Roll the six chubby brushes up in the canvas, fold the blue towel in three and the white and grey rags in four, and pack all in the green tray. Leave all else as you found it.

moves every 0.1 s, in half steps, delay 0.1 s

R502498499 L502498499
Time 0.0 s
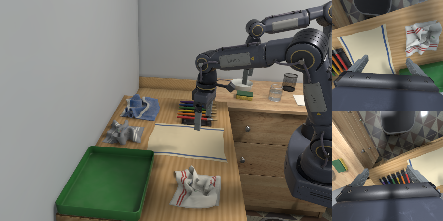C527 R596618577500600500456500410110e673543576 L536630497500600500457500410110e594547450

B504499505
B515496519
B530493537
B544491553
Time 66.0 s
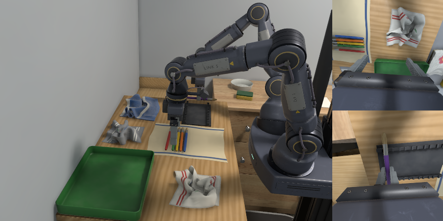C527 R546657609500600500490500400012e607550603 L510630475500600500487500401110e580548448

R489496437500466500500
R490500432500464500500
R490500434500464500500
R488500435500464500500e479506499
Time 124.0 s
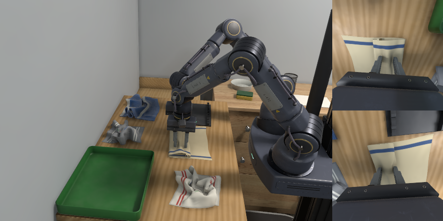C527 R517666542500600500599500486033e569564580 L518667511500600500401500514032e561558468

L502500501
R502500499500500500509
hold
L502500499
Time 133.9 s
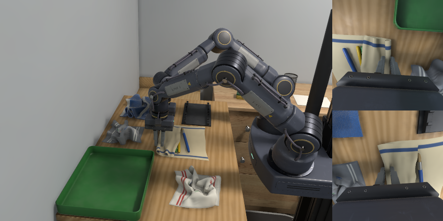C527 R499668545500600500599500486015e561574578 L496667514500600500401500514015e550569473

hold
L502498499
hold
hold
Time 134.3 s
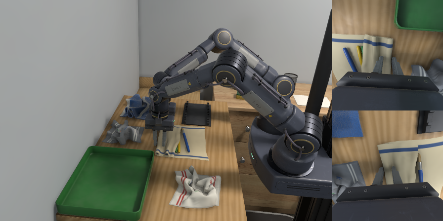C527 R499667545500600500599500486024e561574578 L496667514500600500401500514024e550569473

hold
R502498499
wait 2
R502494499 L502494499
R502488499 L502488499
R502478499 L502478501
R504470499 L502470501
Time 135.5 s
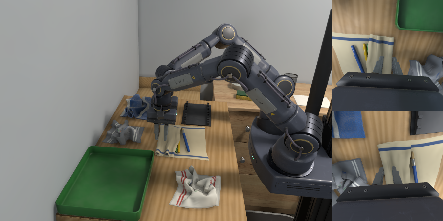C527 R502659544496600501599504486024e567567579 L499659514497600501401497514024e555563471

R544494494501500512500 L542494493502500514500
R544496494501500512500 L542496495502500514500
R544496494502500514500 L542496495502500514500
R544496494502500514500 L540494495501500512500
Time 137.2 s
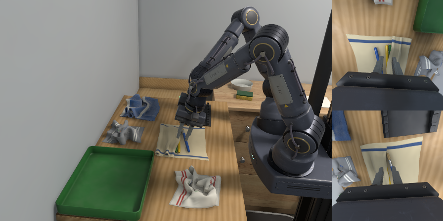C527 R523657541475597504596526486024e585551578 L519657511475597503404474514024e574548466

R494500500500500500540 L500502500500500500540
R490502501500500500540 L498502501500500500540
R488502501500500500540 L498502501500500500540
R488502501500500500540 L498502501501500502540
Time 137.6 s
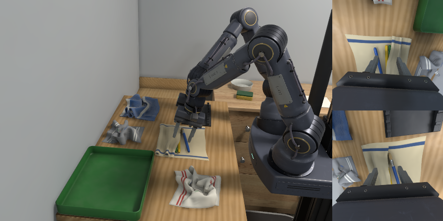C527 R521657542475597504596525486064e584552578 L518658511475597503404475514060e574549467

R490502501501500502539 L498502501501500502540
R488502503 L498502501500500500537
R488502503 L498502501
R488502501 L498502501
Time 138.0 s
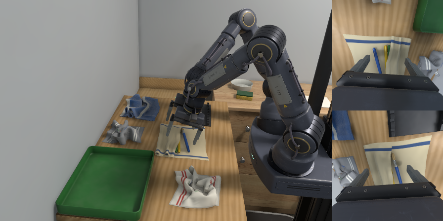C527 R518658542474597504596526487110e582553578 L517658511475597503404474514109e573549467

R488504501 L498502501
R488504501
R490504503 L500504500
R494510502 L500512500
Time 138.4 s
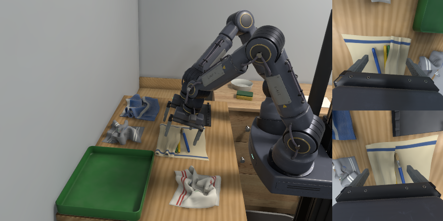C527 R515659543474597504596526486110e580554577 L517659511475597503404474514110e572549468

R496518501 L498518501
R498522499 L498522501
R498522499 L498522501
R498516501 L498518501
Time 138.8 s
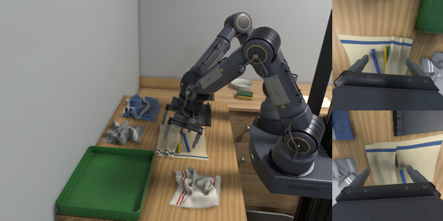C527 R514664543474597504596526486110e577556576 L516664512475597503404474514110e569551470

R498512501 L496514499
R498506501 L490506501
R498502501 L488502501
R496500501 L488498503
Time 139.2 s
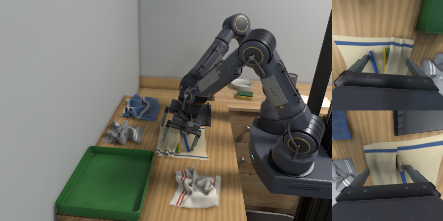C527 R513666543474597504596526486110e576557576 L514666512475597503404474514110e567553471

L488498503
R498498501 L488498501
R498498501 L488498501
R496498501 L488498501
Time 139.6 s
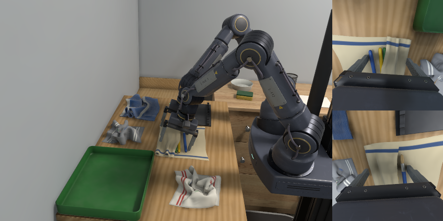C527 R512666543474597504596526487110e575558576 L511666512475597503404474514110e566553471

R496500501 L488498503
R496500501499500498500 L488500503
R496500501 L488500501500500500500
R494500502499500498500 L490500501499500498500
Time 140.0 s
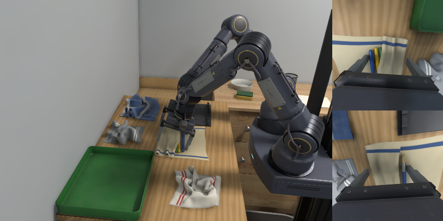C527 R511666543475597504596525486110e575558576 L509666513475597503404474514110e565555471

R494500500499500498500 L492500500
R494500500499500498500 L492500500501500496500
R496500499499500496500 L492500502
R496500499498500494500 L492502502498500494500
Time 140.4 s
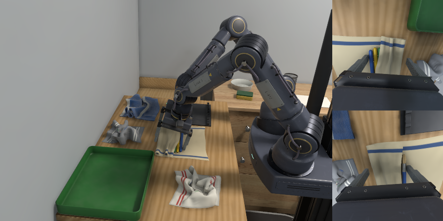C527 R510666543477597503596524486110e573560577 L506666513477597504404477514110e563556471

R494502502498500492500 L492504502498500492500
R495506504499500488500 L492506500499500488500
R496508501500500484500 L494506500498500484500
R496508499497500482500 L494508500497500482500
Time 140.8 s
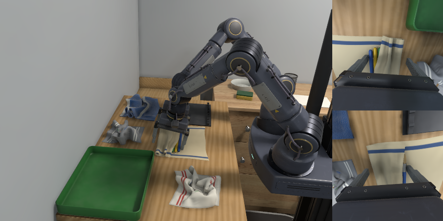C527 R508667544486599502598515486110e569564578 L504667513486599502402486514110e558560470

R496508499497500482500 L496508501497500482500
R496506501498500484500 L496506501498500484500
R498504501499500488500 L499506502501500487500
R500504500497500490500 L498504501500500492500
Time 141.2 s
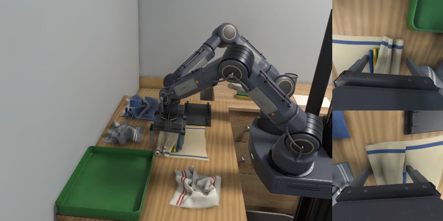C527 R507669544497600500599503486110e565569579 L503669514497600501401497514110e553565470

R500502500498500494500 L500502500498500494500
hold
hold
hold
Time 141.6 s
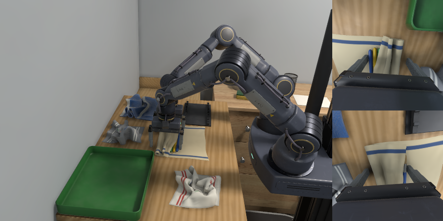C527 R507669544500600500599500486110e564570579 L503670514500600500401500514110e552567471

R500498500500500500497 L502498499500500500497
L500498500
hold
R502498499500500500496 L502500499500500500497
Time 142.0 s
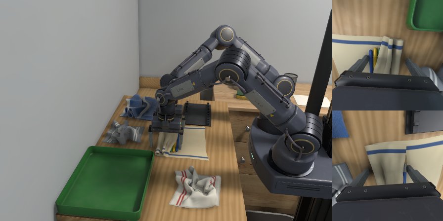C527 R506669544500600500599500486107e564570579 L503669514500600500401500514107e552567471

R502498499500500500497
L502498499500500500497
R502500501501500502497
L502498499501500502497
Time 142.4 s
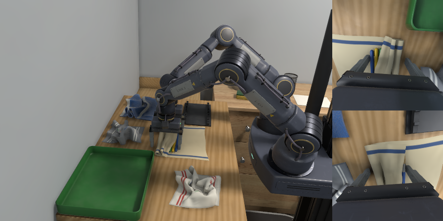C527 R506669544500600500599500486101e564570579 L503669513500600500401501514102e552567471

R502498499500500500497
L502498499500500500497
R502498499500500500497
L500500500500500500497
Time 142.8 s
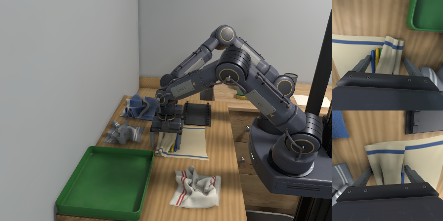C527 R507669544500600500599500486095e564570579 L503669513500600500401500514096e552567471

R502498499500500500497 L502500499
L502498499500500500497
R502500499500500500497
L502498499500500500497
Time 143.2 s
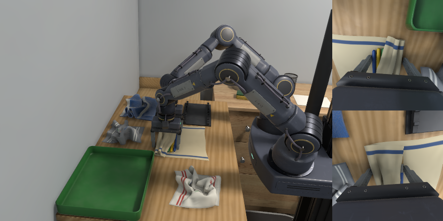C527 R507669544500600500599500486089e564570579 L503669513500600500401500514090e552567471

R502498501500500500497
L502498499500500500497
R500498500500500500497
L502498499500500500497
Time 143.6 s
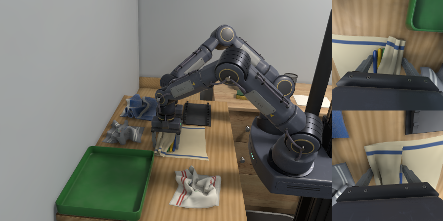C527 R507669544500600500599500486083e564570579 L503669513500600500401500514084e552567471

R502500499501500502497
L502500499500500500497
R502498499500500500497
hold
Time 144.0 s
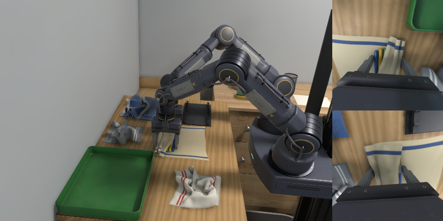C527 R507670544500600500599500486077e564570579 L503669513500600500401500514079e552567471

L501498502
R500498500 L501498502
R498498501 L498498501
R496498501 L498498501501500502497
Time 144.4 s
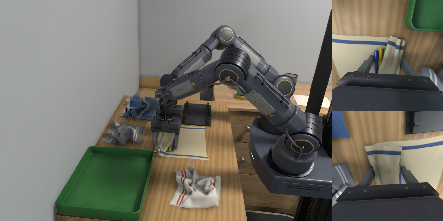C527 R506669544500600500599500486078e564571579 L502669514500600500401501514079e552567471

L498498501
R498498501 L498498501
hold
hold
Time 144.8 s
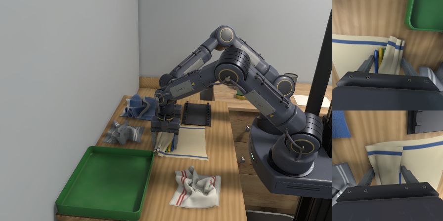C527 R505669544500600500599500486078e563571579 L502669514500600500401500514076e552567471

hold
hold
hold
R502500499500500500497
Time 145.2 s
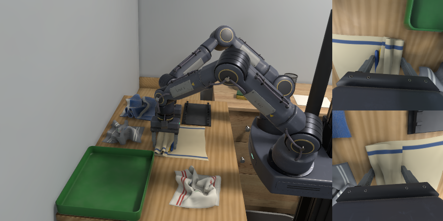C527 R505669544500600500599500486077e563571579 L502669514500600500401500514076e552567471

hold
hold
R502498499500500500497
hold
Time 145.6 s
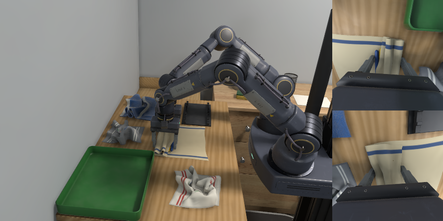C527 R505669544500600500599500486072e563571579 L502669514500600500401500514076e552567471

R502498499500500500497
hold
R502498499501500502497
hold
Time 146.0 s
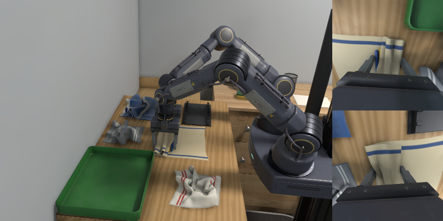C527 R505669544500600500599500486067e563571579 L502669514500600500401500514076e552567471

hold
hold
L502498499500500500520
L504498499
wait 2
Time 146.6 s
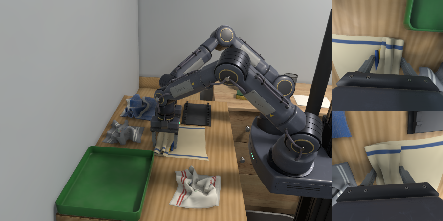C527 R505669544500600500599500486067e563571579 L502669514500600500401500514076e552567471

hold
hold
L502496499
L500492500
L500488500
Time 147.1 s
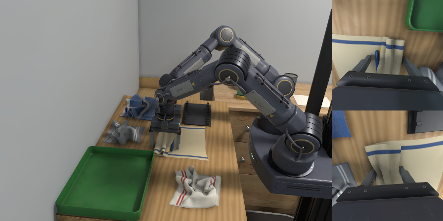C527 R505669544500600500599500486067e563571579 L502669513500600500401500514096e552567471

L498482501
L494478502
L492478502
L490484503
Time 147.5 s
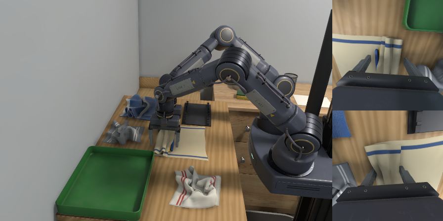C527 R505669544500600500599500486067e563571579 L501666514500600500401500514096e552566470

L484490502
L480496503
L480498501
L480500501
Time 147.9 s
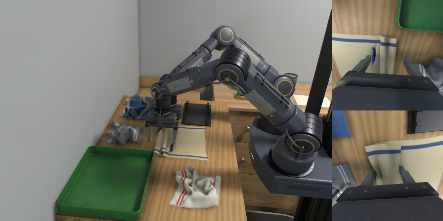C527 R505669544500600500599500486067e563571579 L497664514500600500401500514096e551568471

L480500501
L484504502
L492508500
L498510501
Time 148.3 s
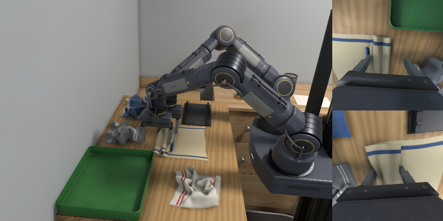C527 R505669544500600500599500486067e563571579 L493664515500600500401500514096e549570472

L502510499
L502506499
L502504499
hold
